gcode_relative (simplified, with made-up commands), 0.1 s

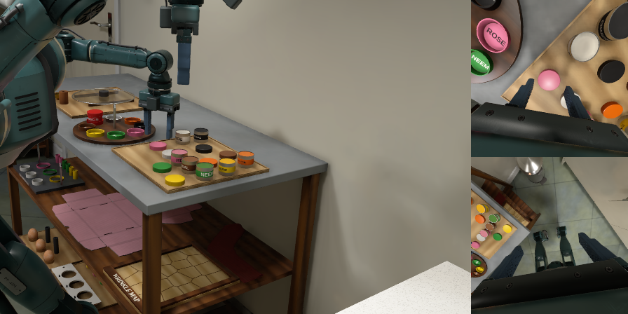R 413 -55 1168, 0 0 -100, 0 -100 0, 110. L 343 465 877, -1 0 -100, 90 -44 -1, 60. Base. Camera 416 -1039 1368, 10 93 -35, 99 -8 6

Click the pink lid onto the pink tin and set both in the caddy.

T2 G91 G1 X-0.4 Y0.1 Z-9.2
